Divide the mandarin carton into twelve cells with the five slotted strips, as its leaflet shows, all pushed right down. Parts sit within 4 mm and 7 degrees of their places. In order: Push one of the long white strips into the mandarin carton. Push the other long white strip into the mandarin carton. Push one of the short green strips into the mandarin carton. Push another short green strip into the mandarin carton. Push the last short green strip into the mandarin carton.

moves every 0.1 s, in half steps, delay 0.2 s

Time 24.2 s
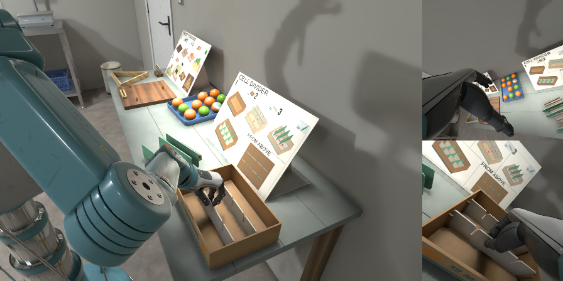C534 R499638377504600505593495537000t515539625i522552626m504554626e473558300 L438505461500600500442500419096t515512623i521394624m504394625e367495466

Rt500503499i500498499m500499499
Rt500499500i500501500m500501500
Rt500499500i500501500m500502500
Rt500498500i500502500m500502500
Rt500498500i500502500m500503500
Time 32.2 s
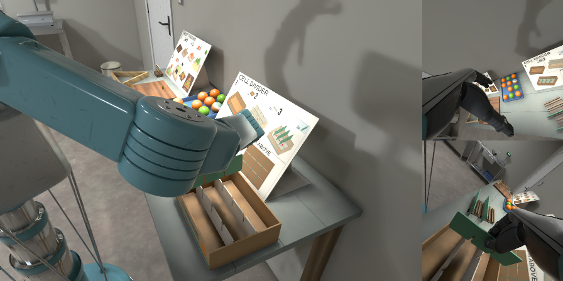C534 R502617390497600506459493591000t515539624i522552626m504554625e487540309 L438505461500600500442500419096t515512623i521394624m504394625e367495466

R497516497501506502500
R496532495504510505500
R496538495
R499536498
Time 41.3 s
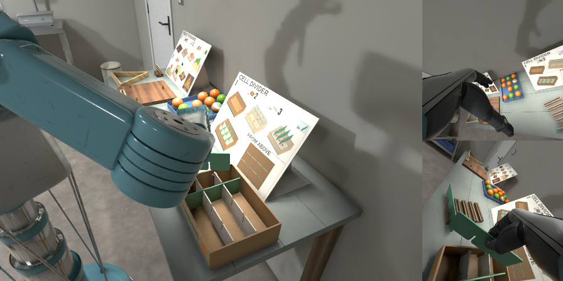C534 R492617399501600507503493600000t515539624i521552626m504554625e486539306 L438505461500600500442500419096t515512623i521394624m504394625e367495466

R538502445498462501500
R540502440499462503500
R542502435501462502500
R538500441502468499500
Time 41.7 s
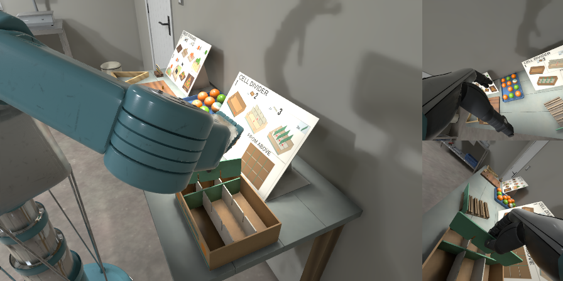C534 R500617387499600506477494597000t515539624i521552626m504554625e486534304 L438505461500600500442500419096t515512623i521394624m504394625e367495466

R531500455502480499500
R519500473
hold
hold
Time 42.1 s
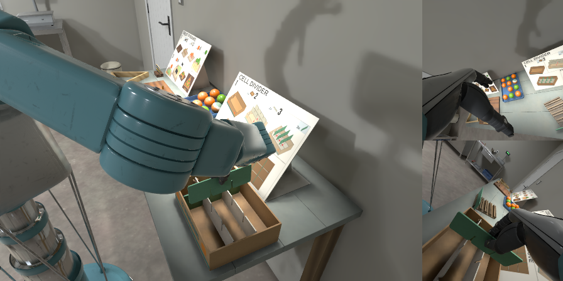C534 R507617376498600507460493591000t515539624i521552626m504554625e486534303 L438505461500600500442500419096t515512623i521394624m504394625e367495466

hold
hold
R499516498502504504500
R498532496503508507500
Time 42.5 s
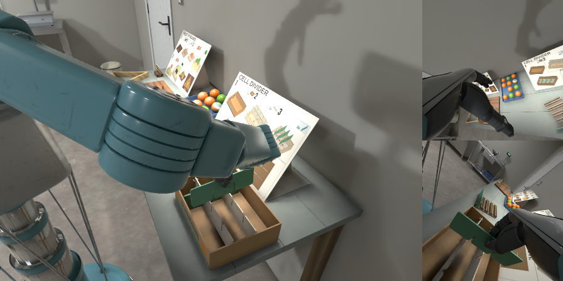C534 R508617375498600507460493591000t515539624i521552626m504554625e486533303 L438505461500600500442500419096t515512623i521394624m504394625e367495465

R498540496502508506500
R499538498
R500536500
R500536500
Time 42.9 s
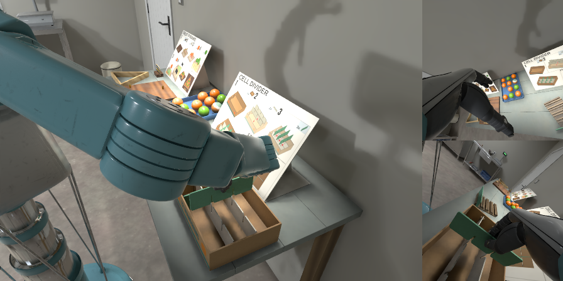C534 R507623375494599508464490593000t515539624i521552626m504554625e485539304 L438505461500600500442500419096t515512623i521394624m504394625e367495465

R500534500
R500534500
R502536499
R500536500
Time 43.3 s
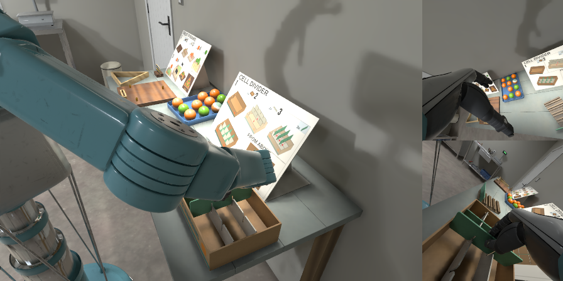C534 R507631375495600508464490593000t515539624i521552626m504554625e484545306 L438505461500600500442500419096t515512623i521394624m504394625e367495465

R500532500e497522514
R500528500e499516513
R500518500
hold
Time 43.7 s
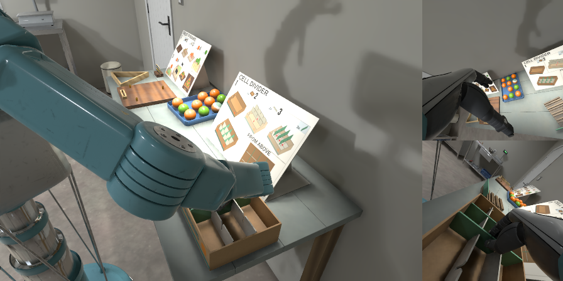C534 R507638375495600508464490593000t515539624i521552626m504554625e484550309 L438505461500600500442500419096t515512623i521394624m504394625e367495466

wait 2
Rt501506498i500495498
Rt500502500i500498500m500499500
Rt500499500i500501500m500501500
Rt500499500i500501500m500502500
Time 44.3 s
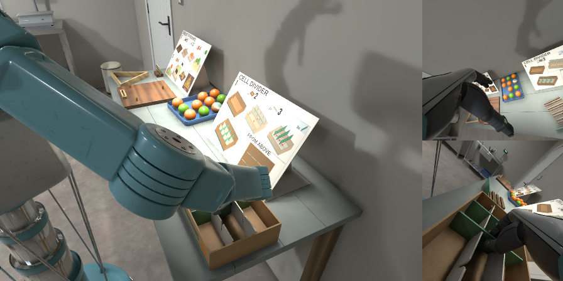C534 R507639375495600508464490593000t515539624i521552626m504554625e484550309 L438505461500600500442500419096t515512623i521394624m504394625e367495466

Rt500498500i500504501m500502500
Rt500498500i500505500m500503500
Rt500495500i500509499m500505500
Ri500510500
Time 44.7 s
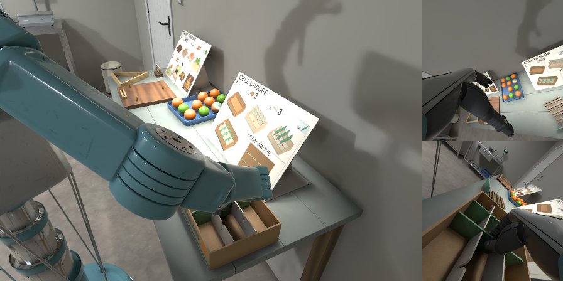C534 R507639375495600508464490593003t514536624i521553626m504556625e484550309 L438505461500600500442500419096t515512623i521394624m504394625e367495466

Rt501498500
Ri500503499
R500498500i500499499m500501500
R500488500
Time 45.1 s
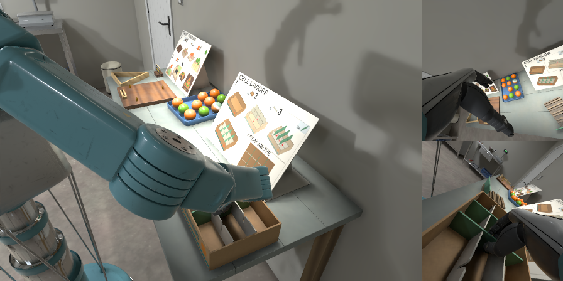C534 R507639375495600508464490593014t515532624i521563627m504560625e484550309 L438505461500600500442500419096t515512623i521394624m504394625e367495466

R499472503
R491454510500504500500
R478442520500510500500
R461442536500522500500
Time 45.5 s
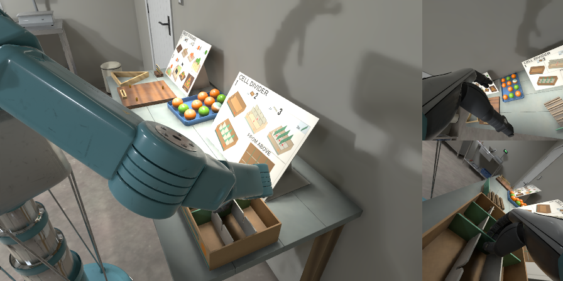C534 R507635375495600508464491593013t515533624i521561625m504561625e484546307 L438505461500600500442500419096t515512623i521394624m504394625e367495466

R448450548498532501500
R448466548500532500500
R457480542501528502500
R461490536501524502500
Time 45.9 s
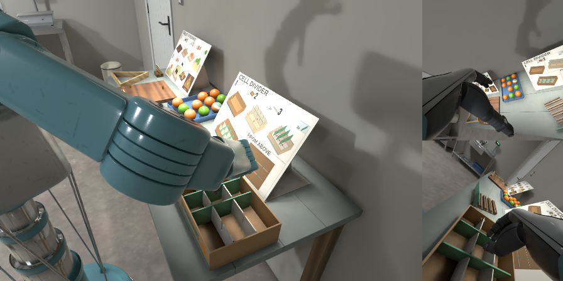C534 R499624383497600508481492598013t515533624i521561625m504561625e486536303 L438505461500600500442500419096t515512623i521394624m504394625e367495465

R464492533500522500500
R466496532500520500500
R467498531501520502500
R469498528501520502500
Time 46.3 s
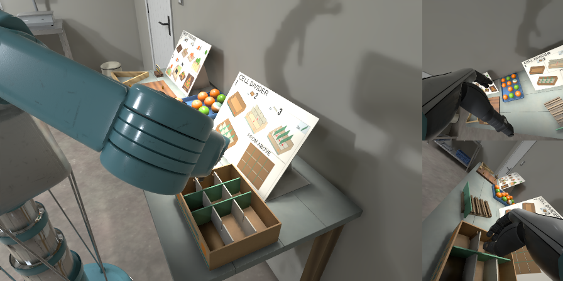C534 R491622390498600508497492600013t515533624i521561625m504561625e486536305 L438505461500600500442500419096t515512623i521394624m504394625e367495466

R461500536500526500500
R452500546497534499500
R448500552499538498500
R447498555499540498500
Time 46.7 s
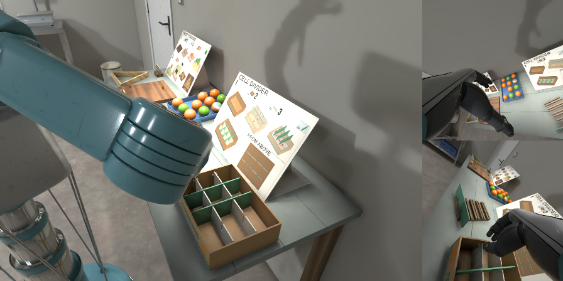C534 R483622398499600508514492599013t515533624i521561625m504561625e484545306 L438505461500600500442500419096t515512623i521394624m504394625e367495465

R445500556499540498500
R444500554499540498500
R441502555499538498500
R438504559499538498500
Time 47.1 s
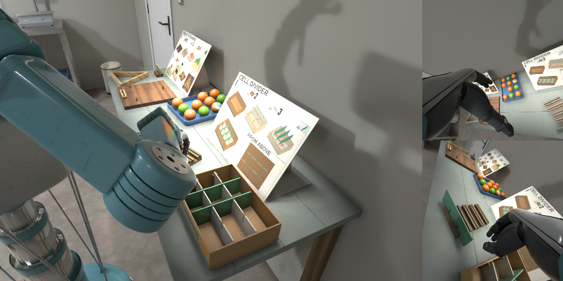C534 R472622409502600507541493591013t515533624i521561625m504561625e476566315 L438505461500600500442500419096t515512623i521394624m504394625e367495465

R435512562497538499500
R435520562497536499500
R447528550499526498500
R466530532500514500500
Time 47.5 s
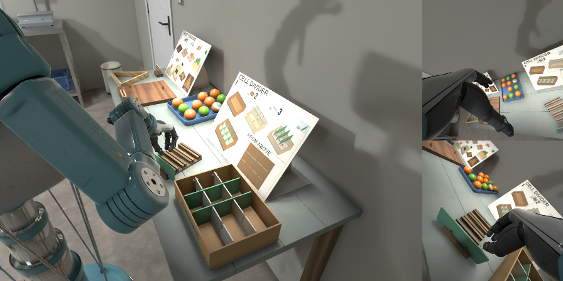C534 R459624422504600506565493576013t515533624i521561625m504561625e461584332 L438505461500600500442500419096t515512623i521394624m504394625e367495465

R486522513
R497510503
hold
hold
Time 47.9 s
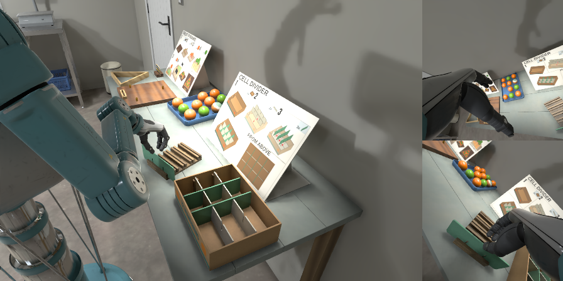C534 R453629428505600505572493569013t515533624i521561625m504561625e455588338 L438505461500600500442500419096t515512623i521394624m504394625e367495465

R499516498
R501530497
R502534499e499500498
R500528500
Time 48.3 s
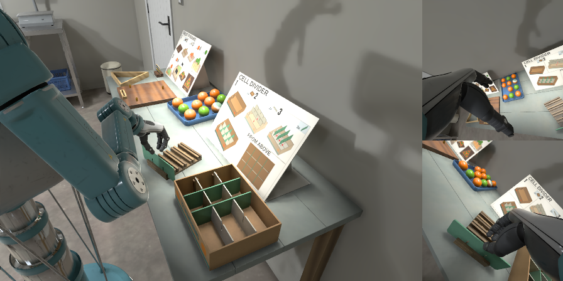C534 R453631427505600505572493569013t515533624i521561625m504561625e454588337 L438505461500600500442500419096t515512623i521394624m504394625e367495466

R500524500
R500522500
R500514500
hold
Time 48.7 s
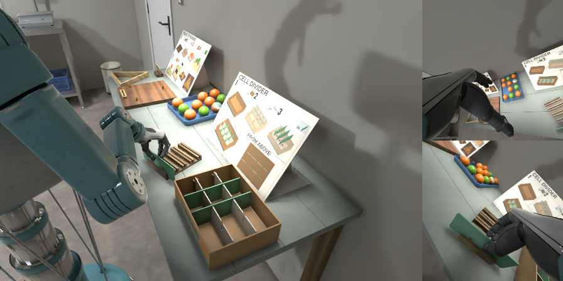C534 R453637427505600505572493570013t515533624i521561625m504561625e454589337 L438505461500600500442500419096t515512623i521394624m504394625e367495466

hold
hold
Rt500504500i500495500m500495500
hold
Rt500504500i500494500m500495500
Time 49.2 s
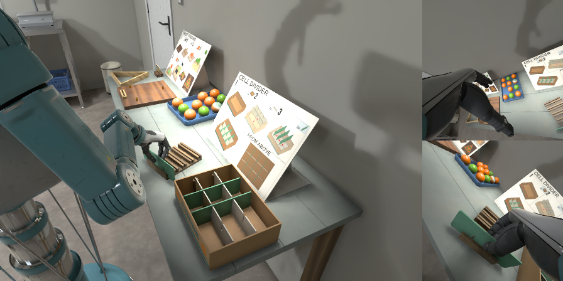C534 R453638427505600505572493570012t515534624i521561626m504560625e454589337 L438505461500600500442500419096t515512623i521394624m504394625e367495466

Rt500504500i500494500m500495500
Rt500504500i500494500m500495500
Rt500504500m500495500
R500492500t500502499i500497499m500500499
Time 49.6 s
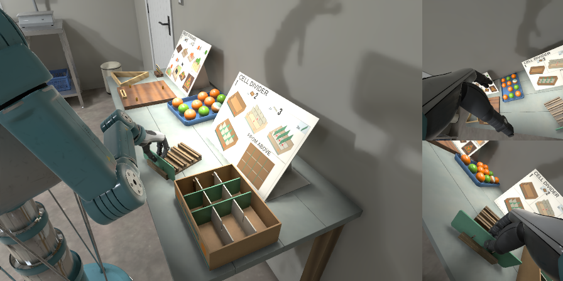C534 R453638427505600505572493570001t515538625i521554626m504554626e454589337 L438505461500600500442500419096t515512623i521394624m504394625e367495466

R502478499t500506498i500496498m500499499
R507456495t501510496i499494497m501499498
R512436486
R525424472500498500500i499494498m500497499e538478477
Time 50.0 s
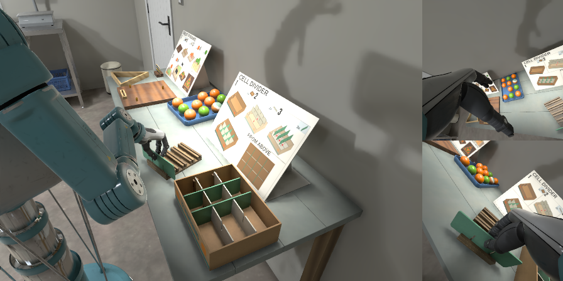C534 R454633427505600505572493570000t515539624i521552626m504554625e455588336 L438505461500600500442500419096t515512623i521394624m504394625e367495466

R545426453499492498500m500496499e559460454
R561442438499480498500i500493498
R566464429500468500500
R564482430498462501500
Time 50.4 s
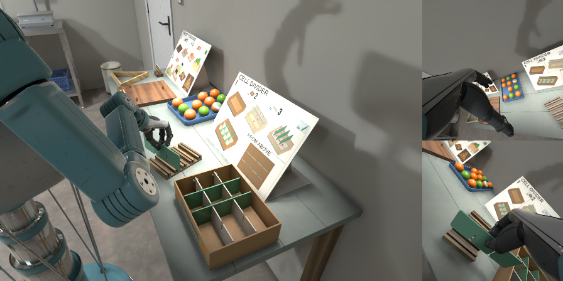C534 R462618418505600506567492574000t515539624i521552626m504553625e466580327 L438505462500600500442500419096t515512623i521394624m504394625e367495466

R561492433498462501500
R558498437500462500500
R557500439500460500500
R556502442501460502500
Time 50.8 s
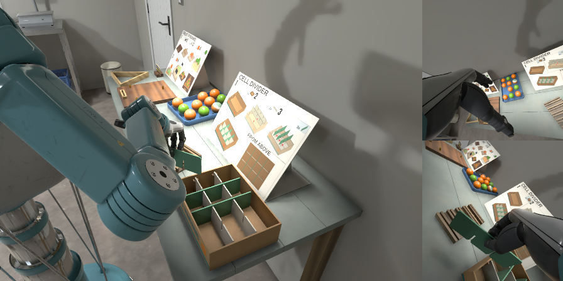C534 R475616404504600506544493590000t515539624i521552626m504553625e479558308 L438505461500600500442500419096t515512623i521394624m504394625e367495466

R556502442501460502500
R549502447500464500500
R540500457500472500500
R533500465501476502500
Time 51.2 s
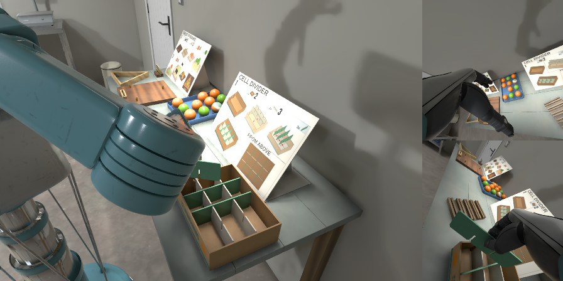C534 R486616392502600507517493598000t515539624i521552626m504553625e485535301 L438505461500600500442500419096t515512623i521394624m504394625e367495466

R530500468500478500500
R529500471500480500500
R529502471498482501500
R528502473500482500500
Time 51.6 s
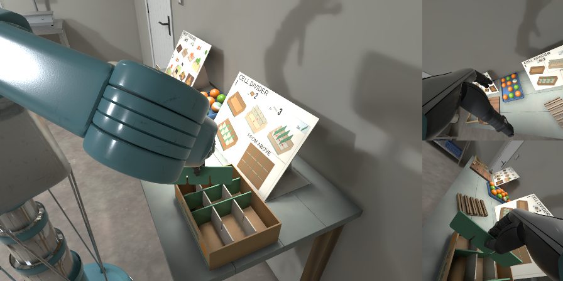C534 R492616384500600507501493600000t515539624i521552626m504553625e485527300 L438505461500600500442500419096t515512623i521394624m504394625e367495466

R527502471500480500500
R534502462500476500500
R543502454500470500500
R553500445500466500500
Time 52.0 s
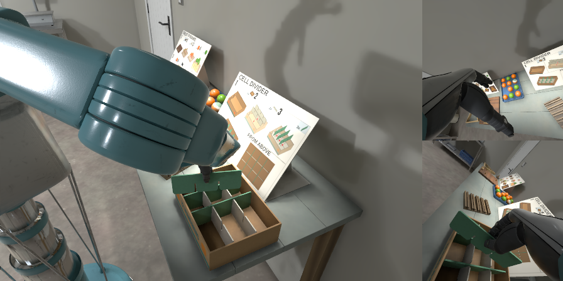C534 R499617378499600506486494599000t515539624i521552626m504553625e485525300 L438505461500600500442500419096t515512623i521394624m504394625e367495466

R561500438500464500500
R558500437502468499500
R546502450500480500500
R530502468500490500500
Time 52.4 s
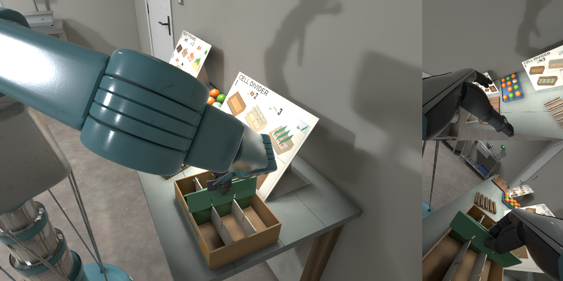C534 R510617365498600507463493593000t515539624i521552626m504553625e485527300 L438505461500600500442500419096t515512623i521394624m504394625e367495466

hold
R502500495
hold
hold
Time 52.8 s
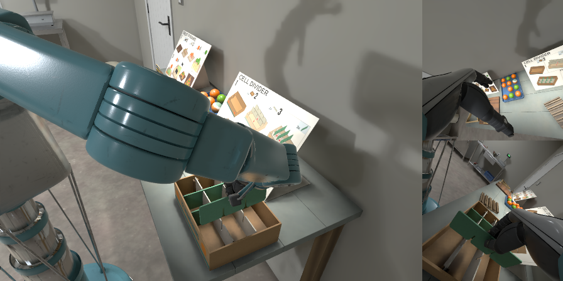C534 R514617361497600507459492591000t515539624i521552626m504553625e485528301 L438505461500600500442500419096t515512623i521394624m504394625e367495466

R503516497503502503500
R503530492507504506500
R501538493507502506500
R501536497
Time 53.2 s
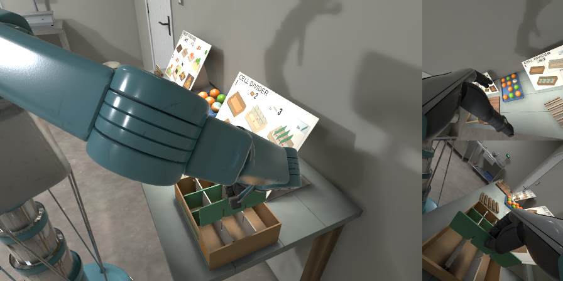C534 R514620360495599509460489591000t515539624i521552626m504553625e485531301 L438505461500600500442500419096t515512623i521394624m504394625e367495466

R501536502500500500500
R501534502
R500534500
R500536500
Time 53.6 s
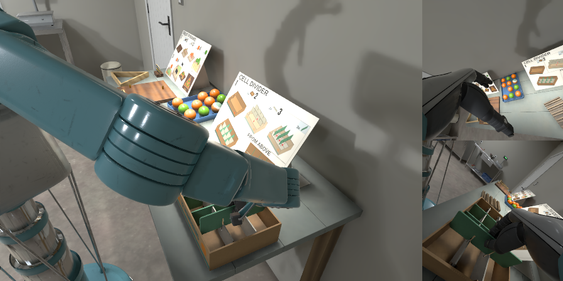C534 R514628360494599511461488591000t515539624i521552626m504553625e485539303 L438505461500600500442500419096t515512623i521394624m504394625e367495466

R500536500
R500534500t502509497
R500532500
R500528500
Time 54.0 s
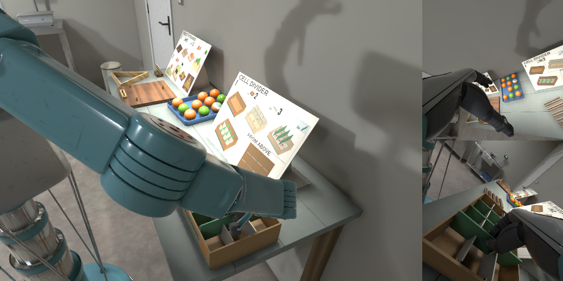C534 R514635360494599511461488591000t516539624i521552626m504553625e484546306 L438505461500600500442500419096t515512623i521394624m504394625e367495466

R500518500
hold
hold
Rt501507498i499495498m500498499
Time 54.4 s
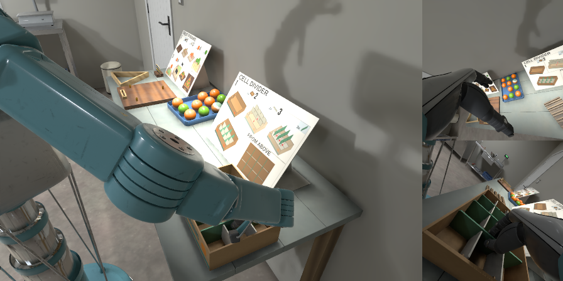C534 R514639360494599511461488591000t516539624i521552626m504553625e483549307 L438505461500600500442500419096t515512623i521394624m504394625e367495466

Rt500502499i500498499m500499499
Rt500499500i500501500m500501500
Rt500499500i500501500m500502500
Rt500498500i500502500m500502500
Rt500498500i500503500m500503500
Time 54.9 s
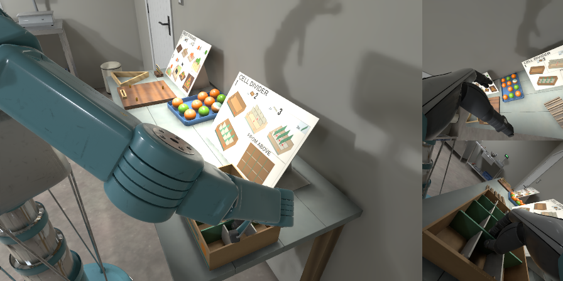C534 R514639360494599511461488591002t516537624i521553626m504554625e483549307 L438505461500600500442500419096t515512623i521394624m504394625e367495466

Rt500494500i500507500m500507500
Rt500490500i500513500m500511500
Rt500492500i500510500
hold
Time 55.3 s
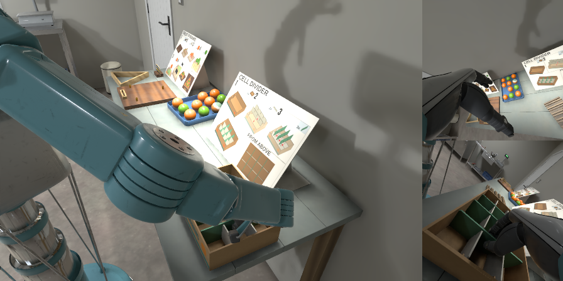C534 R514639360494599511461488591014t516532624i521560626m504561625e483549307 L438505461500600500442500419096t515512623i521394624m504394625e367495466

hold
hold
R500498500
R500488500e505484496
R500476500e508472492
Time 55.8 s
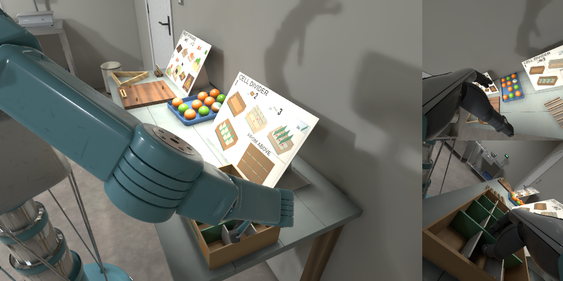C534 R514639360494599511461488591024t516527624i521566626m504566625e483549307 L438505461500600500442500419096t515512623i521394624m504394625e367495466

R500458500
R501442497497500499500
R504426490492500497500
R509416479490500496500
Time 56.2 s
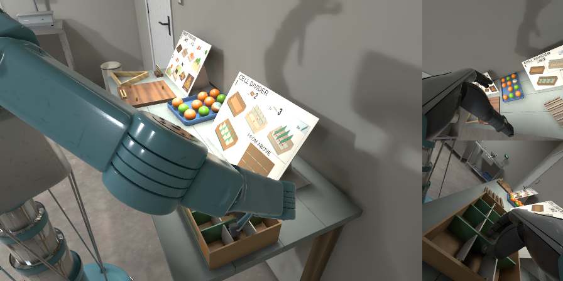C534 R514631360495599510461489591024t516527624i521566626m504566625e485541304 L438505461500600500442500419096t515512623i521394624m504394625e367495466

R515420468490500496500
R518432460491500495500
R515450463492500497500
R511468474495500498500
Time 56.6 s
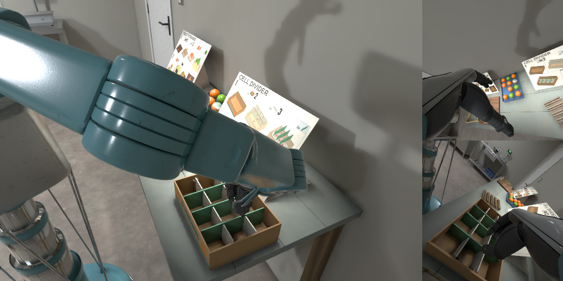C534 R517614353499600503461497592024t516527624i521566626m504566625e485523300 L438505461500600500442500419096t515512623i521394624m504394625e367495466

R507486486
R502496495
hold
hold
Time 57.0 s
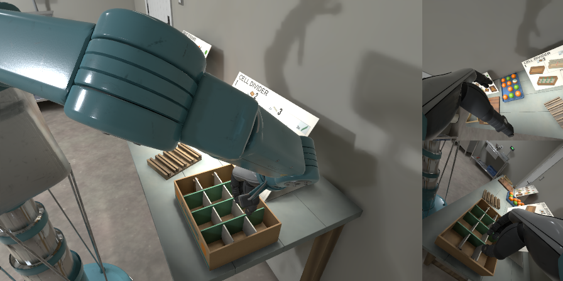C534 R519610350500600500461500592024t516527624i521566626m504566625e485519299 L438505461500600500442500419096t515512623i521394624m504394625e367495466

hold
hold
hold
hold
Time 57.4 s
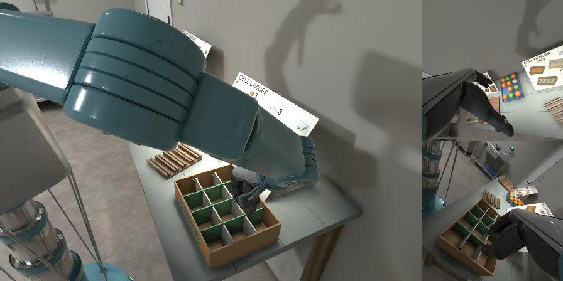C534 R519610350500600500461500592024t516527624i521566626m504566625e485519299 L438505461500600500442500419096t515512623i521394624m504394625e367495466

hold
hold
hold
